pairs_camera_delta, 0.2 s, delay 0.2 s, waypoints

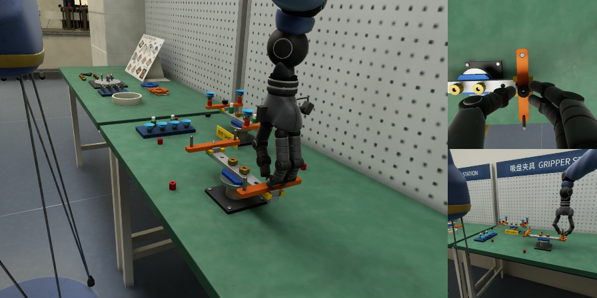R 103 53 720, -6 92 38, 42 36 -83, 24, tips 0 -24 176, 15 23 178, -15 23 178. Base. Camera 446, 6 -92 -38

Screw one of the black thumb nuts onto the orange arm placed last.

position x=-1 y=+2 z=+0 rotation rx=+1.9 ry=-26.2 rz=-10.6 grip=+1 thumb thumb_x=+0 thumb_y=+0 thumb_z=+0 index index_x=+0 index_y=-1 index_z=+0 middle middle_x=+0 middle_y=+0 middle_z=+0 | base forward=+0 left=+0 turn_left=+0.0
